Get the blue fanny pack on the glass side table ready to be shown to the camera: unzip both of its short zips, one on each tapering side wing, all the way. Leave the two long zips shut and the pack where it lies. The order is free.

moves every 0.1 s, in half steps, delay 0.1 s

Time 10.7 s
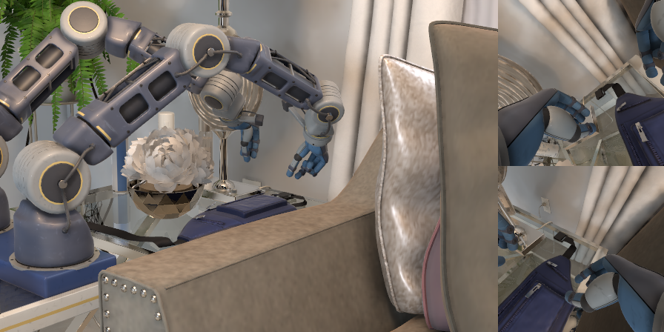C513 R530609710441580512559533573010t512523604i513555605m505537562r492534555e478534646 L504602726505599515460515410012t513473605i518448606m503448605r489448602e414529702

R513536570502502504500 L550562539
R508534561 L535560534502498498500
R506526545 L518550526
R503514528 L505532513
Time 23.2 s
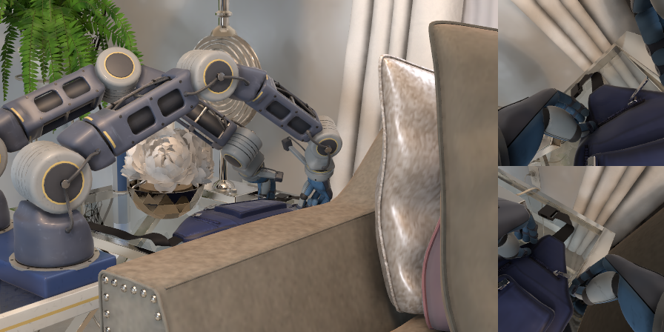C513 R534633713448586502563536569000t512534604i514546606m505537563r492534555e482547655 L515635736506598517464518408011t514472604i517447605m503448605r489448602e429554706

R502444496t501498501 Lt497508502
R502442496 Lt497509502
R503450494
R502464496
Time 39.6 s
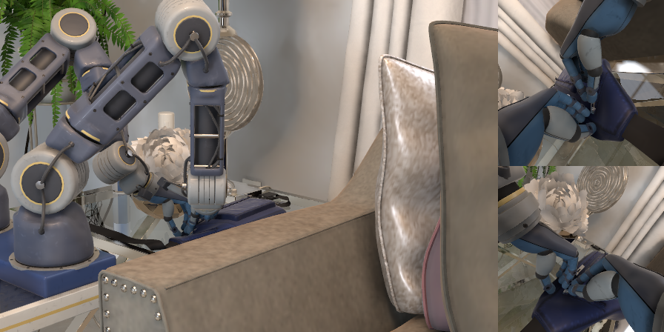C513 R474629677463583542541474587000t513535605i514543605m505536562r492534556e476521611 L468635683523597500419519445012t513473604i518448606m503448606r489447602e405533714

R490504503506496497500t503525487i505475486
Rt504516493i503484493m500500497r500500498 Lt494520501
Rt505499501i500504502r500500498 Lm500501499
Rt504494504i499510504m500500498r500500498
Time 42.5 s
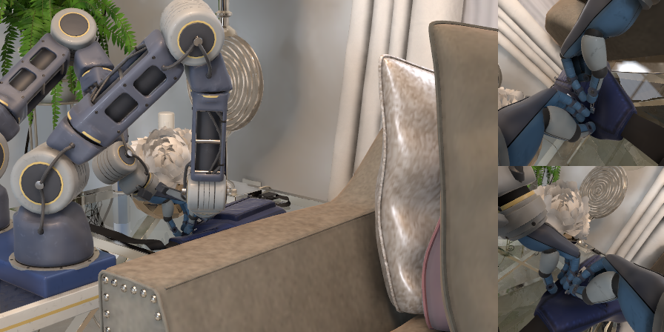C513 R474629677463581545538470587000t512536603i515546604m505537557r492534552e478523610 L468635683523597500419519445011t513472604i518448606m504448605r490448602e405533714

Rt506533476i507469477m500500497r500500498 Lt494519501
Rt509526481i506476482m500500498 Lm499500501
Rt505501499i500505504m500499502r500499501
Rt503480508i497524513m500499504r500499505 Lr499500500
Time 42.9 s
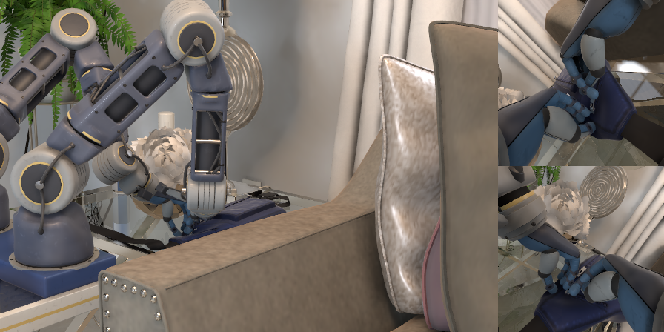C513 R474629677463581545538470587000t509552594i518524591m505539555r492535550e478523610 L468636683523597500419519445011t513472603i518448606m504448605r490448602e405534714

Rt502472509i496530514m500497506
Rt499474508i497528511r500500504
Rm500499504
Rt503491502i500508502
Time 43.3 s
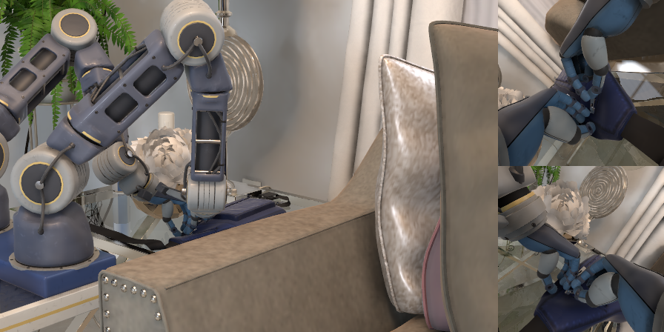C513 R474629677463581545538470587000t507538600i515540601m505537560r492533554e478523610 L468636683523597500419519445011t513472603i518448606m503449606r489448602e405534714

Rt503498501m500501501 Lt494518503
Ri499499500 Lm501499500
hold
Rt501501500i499499500 Lr501499501
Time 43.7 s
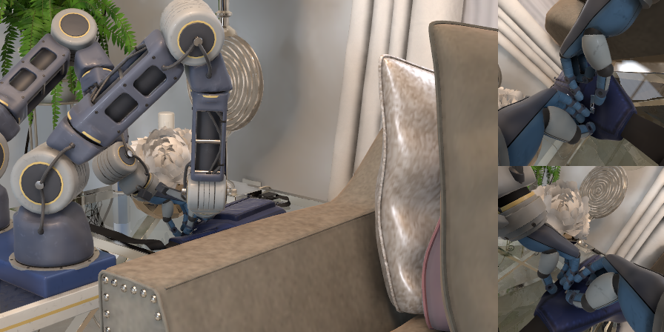C513 R474629677463581545538470587009t511524604i515555606m505537563r492534555e478523610 L468636683523597500419519445011t513472604i518448606m503449605r489448602e405534714

Lt494518502
Rt501503500i500495500
hold
Rt501503501i500494500
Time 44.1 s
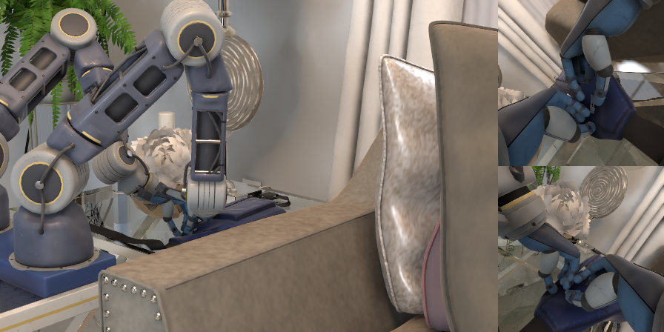C513 R474629677463581545538470587008t512525604i514554606m505537562r492534555e478523610 L468636683523597500419519445011t513472604i518448606m504448605r490448603e405534714

Rt500503500
Rt500504500
Rt501505499i501494498 Lm499499500
Rt502520492i504479490m500500498r500500498
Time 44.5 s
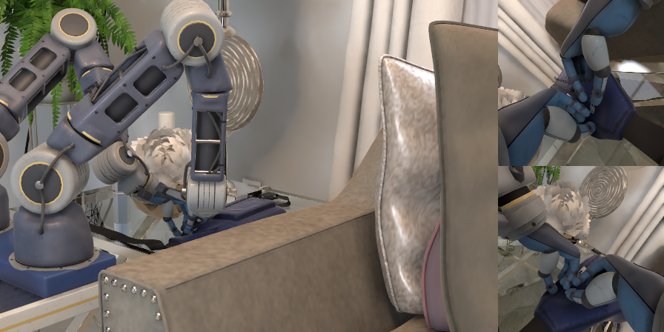C513 R474629677463581545538470587001t512528604i514548606m505537563r492534555e478523610 L468636683523597500419519445011t513472604i518448606m504448605r490448603e405534714

Rt501505499i501493498m500500499r499500500 Lr499500500
Rt502516493i503485492m500500498r500500498
Rt501509496i502491496m500500497r500500498
Rt500498501i499506502m500500501r500500501 Lr500499499
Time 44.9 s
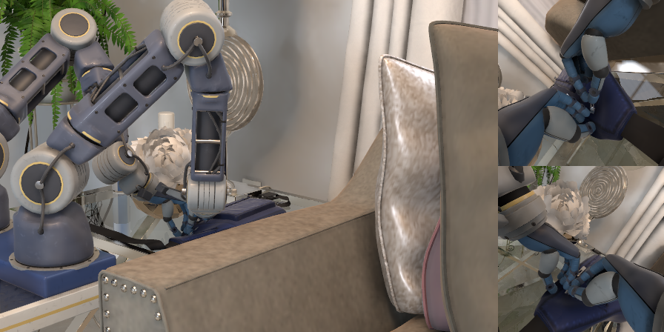C513 R474629677463581545538470587000t513534603i514542604m505537561r491534554e478523610 L468636683523597500419519445011t513472604i518448606m503448605r489448603e405534714

R498500500t500497501i499507502r500500502 Lm500500501
R494504503t500497501
R491508509
R493506507
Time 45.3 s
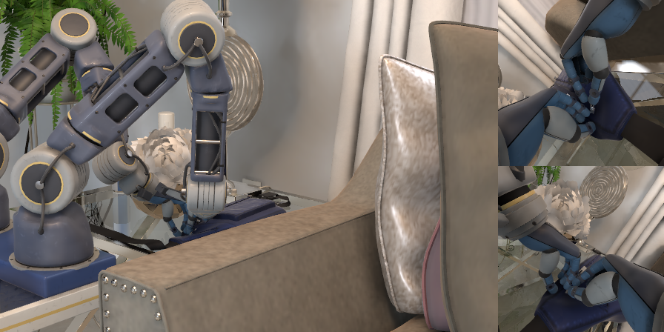C513 R473629677463581545539470587000t512532604i514547605m505537562r491534555e479523610 L468636683523597500419519445011t513472604i518448606m503448605r489448601e405534714

Lm501499500r500500501
hold
Ri500499500
Rt500501501
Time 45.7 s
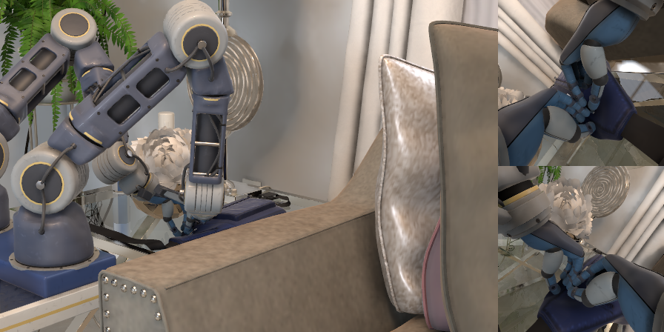C513 R472630678463581545538470587000t512531604i514548606m505537562r492534555e480524611 L468636683523597500419519445011t513472604i518448606m503448605r489448602e405534714

hold
R502504500
R504512500
R506516501
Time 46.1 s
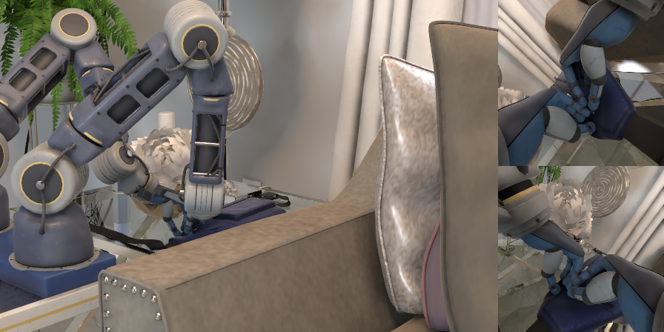C513 R473630678463581545538470587000t512531605i514547606m505537562r492534555e480525611 L468636683523597500419519445011t513472604i518448606m504448605r489448602e405534714

R506514501 Lm499500500
R506510499
R504508498e509510493
R506506497498500498500 Lr501499500
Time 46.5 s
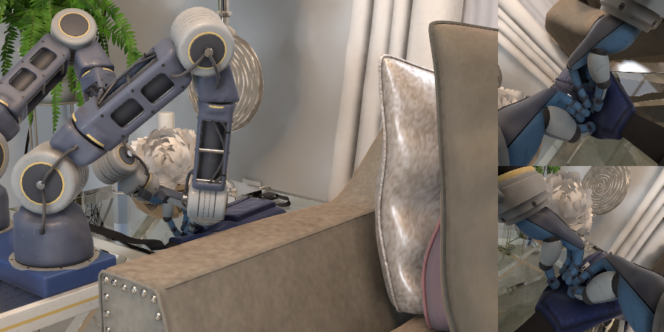C513 R474634678463581545538470587000t512532605i514547606m505537562r492534555e483528611 L468636683523597500419519445011t513472604i518448606m503448605r489448602e405534714

R509504493496500496500
R513502491495502493500t500500499
R515500489495502491500i499498499
R513500491497500494500
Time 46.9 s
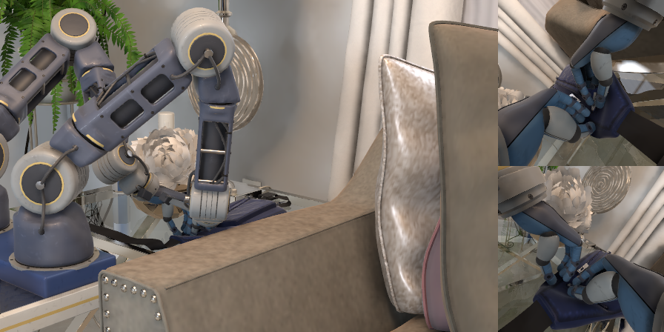C513 R476634677465583544538470588000t513532605i514549606m505537562r492534555e482527610 L468636683523597500419519445011t513472604i518448606m503448605r490448602e405534714

Ri500497499 Lm501500501r499500500
R502502496498500500500i500497499
Rt499499500i500497499
Ri500497499 Lm500499500
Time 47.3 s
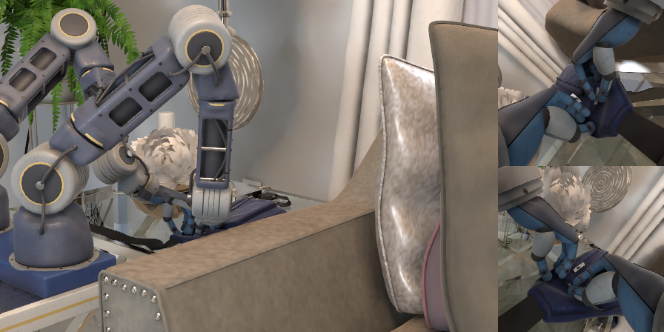C513 R478634677467584542537470588000t513533604i513548605m505537562r492534555e482526610 L468636683523597500419519445011t513472604i518448606m504449606r490448602e405534714

Rt500504499i501493498 Lr500500501
Rt502518493i504481492m500500498r500500498
R505500494496500496500t504530484i506470482m500500497
R511500491497500494500t504532480i507469478r500500497
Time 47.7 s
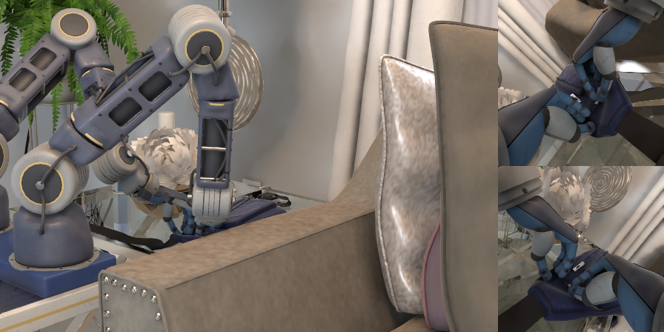C513 R478634676467585542537470588000t513534603i514545605m505537562r492534555e482526610 L468636683523597500419519445011t513472604i518448606m504448605r489448602e405534714

R517500488495500493500t503526485i506472482m500500497
R523500486497500494500t502520489i505477486r500500498
R526500484t501515492i504481490m500500497r500500498
R528502483t500510496i502486494r500500498
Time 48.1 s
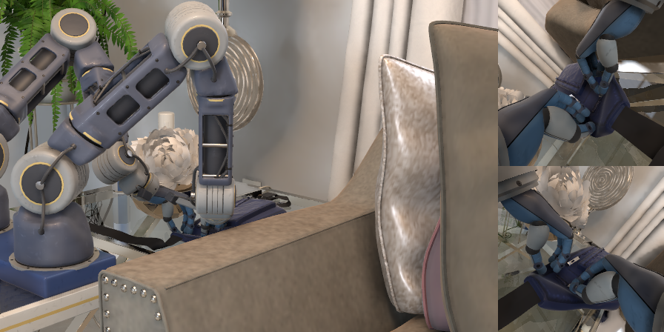C513 R481634675471587540536471589000t514538602i514544605m505537559r492534552e480525610 L468636683523597500419519445011t513472604i518448606m504448605r489448603e405534714

R530502481t500506498i502491496m500500497r500500498 Lr500499499
R528500481t499503499i500493497r500500498 Lm499499500
R528498483t499502499i497495498m500500498r500501498
R526500482t499502499m500501498
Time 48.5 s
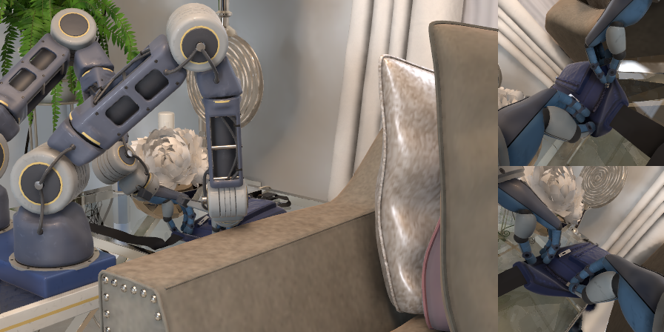C513 R487634671471587540535471589000t514537603i516544605m505537555r492534550e481525607 L468636683523597500419519445011t513472604i518448606m503448605r489448602e405534714

R524500484t499505498i500493497r500501499
R519500486t500508497i501489495r500501499
R517500488 Lr500500501
R513500491t500510496i502487495r500501499
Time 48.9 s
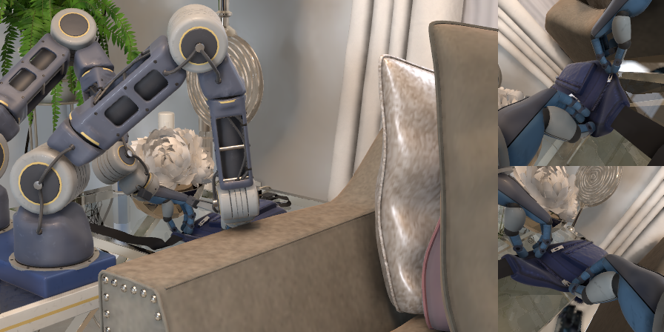C513 R492634668471587540535471589000t514536603i514545605m505538553r492535548e481526606 L468636683523597500419519445011t513472604i518448606m503448605r489448602e405534714

R509492493t500513494i503484493 Lm501500500
R505478494
R502458498t499495502i500503501m500499502r500499501
R502446498m500499506r500498506
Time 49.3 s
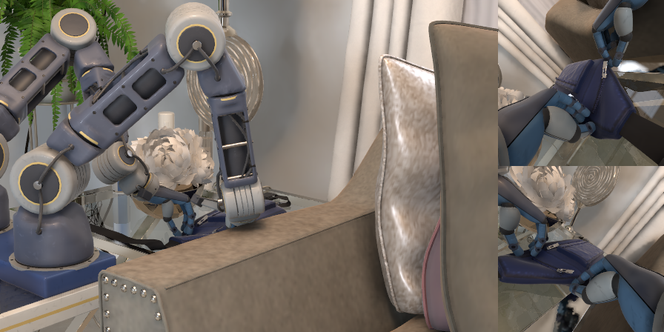C513 R494632667472587540536471589000t514537603i514544605m505538553r491536547e479524606 L468636683523597500419519445011t513472604i518449606m503448605r490448602e405534714

R502452496m500499506 Lm500501500
hold
R500492500m500500505r500500504
R500498500
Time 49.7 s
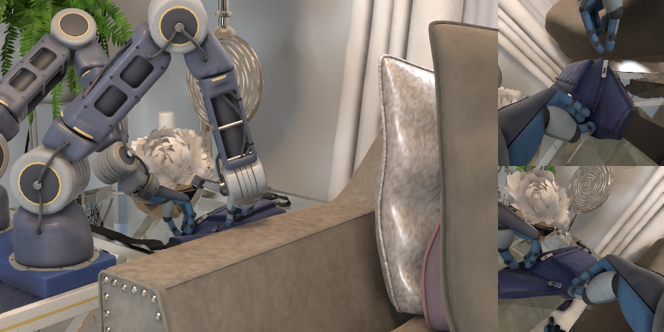C513 R495623666472587540536471589000t513532605i514547606m505537559r492534553e472518606 L468636683523597500419519445011t513472604i518449606m504448605r490448602e405534714

hold
L498498500500500500500
hold
hold
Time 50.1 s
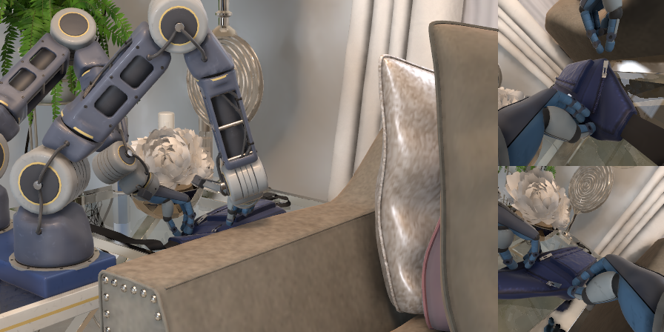C513 R495623666471587540536471589000t513532605i514547606m505537563r492534556e472518606 L468635683523597500419519445014t511475605i518449606m504449605r490448602e405533713

Lt498510501
Lt499509501m499498501
Lt499507501m499497501
R498498500t500493500i499507500 L498504498t500507501i500499500r500498500
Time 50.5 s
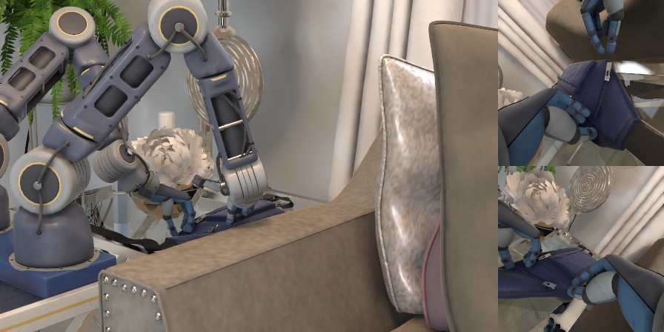C513 R495623666472587540536471589000t513532605i514547606m505537563r492534556e472518606 L468635683523597500419519445017t510479606i518449606m503450605r490448602e404533713

R500492502t500492500i499508500 L498492498t500506501m500496502
R502486502 L498474500t501505500m500496501
R504482504 L498452500t502501500
R504480504 L500438500t502494499
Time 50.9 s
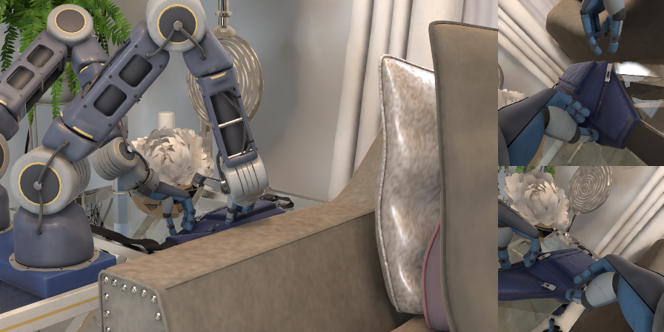C513 R495622667471587540536471589005t513526605i513552606m505537563r492534556e471517606 L468633683522597500419519445022t510482606i518448606m503448606r490447602e403530712

R503480506 L500426500t502491499m500501500r500501500
R504482504 L498420498t502498499i500494500m501495500r500494500
R504484504 L493418493t501503499i500492500m501493500r500492500e436424419
R502486502 L487422487
